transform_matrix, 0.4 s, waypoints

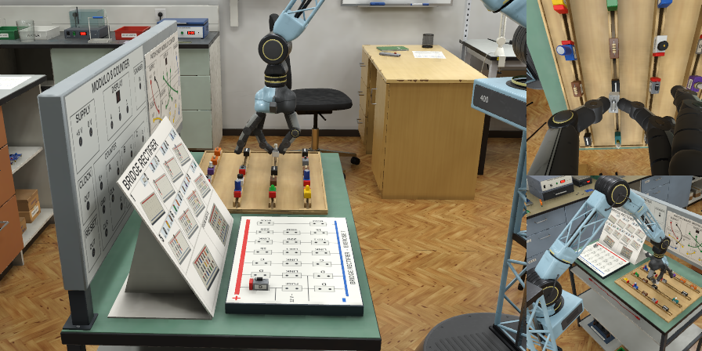R 682 -262 101, -1 0 -100, 93 -37 0, 11, tips 0 -19 175, 30 101 173, 0 15 177, -30 101 173. Camera 1096 1320 630, -22 -91 -35, -97 23 -1
matrix: 0.369 0.929 -0.005 0.682 0.929 -0.369 -0.003 -0.262 -0.005 -0.003 -1.000 0.101; gripper: 0.011; thumb: 0.000 -0.019 0.175; index: 0.030 0.101 0.173; middle: 0.000 0.015 0.177; ring: -0.030 0.101 0.173

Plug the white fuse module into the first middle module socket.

matrix: 0.569 0.823 -0.012 0.703 0.823 -0.569 0.007 -0.160 -0.001 -0.014 -1.000 0.103; gripper: 0.000; thumb: 0.000 0.010 0.160; index: 0.030 0.095 0.176; middle: 0.000 -0.029 0.150; ring: -0.030 0.095 0.176
